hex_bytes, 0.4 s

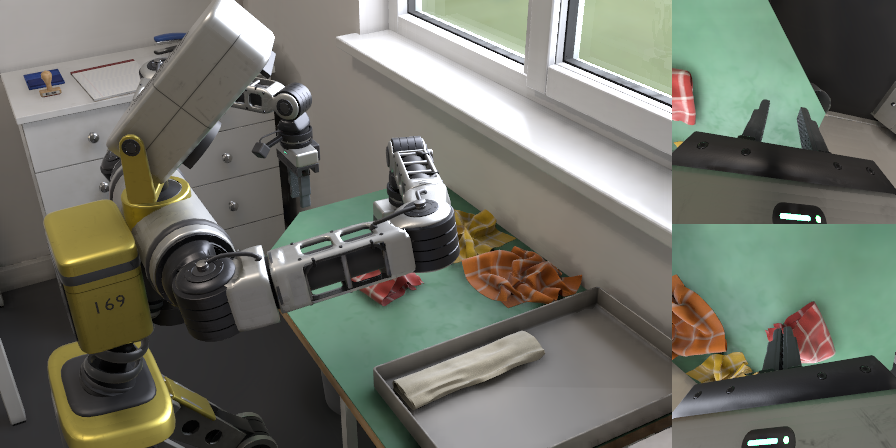R 90 789 1218, 0 100 1, -94 0 -33, 2. L -113 774 1447, 0 100 0, -43 0 90, 40. Base. Camera 875, -3 50 86, 100 5 0

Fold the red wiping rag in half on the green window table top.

7A682B6A98237A3986FFF800800800800800800A37800800800
